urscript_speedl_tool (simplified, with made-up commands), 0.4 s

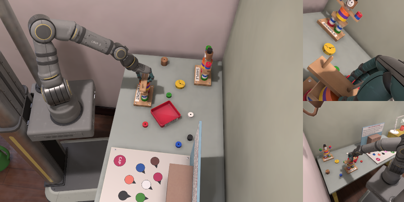R -40 1052 849, 0 100 3, 99 0 -13, 27, tips 13 18 105, 18 57 106, 3 58 106. Base. Camera 1961, -1 83 56, 100 1 0

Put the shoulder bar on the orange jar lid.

speedl(in_tool([0.001, 0.000, 0.003, 0.00, 0.00, 0.00]), a=5)
rq_move(153)
set_thumb([-0.002, -0.018, 0.002])
set_index([0.000, 0.018, 0.002])
set_middle([0.000, 0.014, 0.002])
set_base([0.000, 0.000, 0.000])
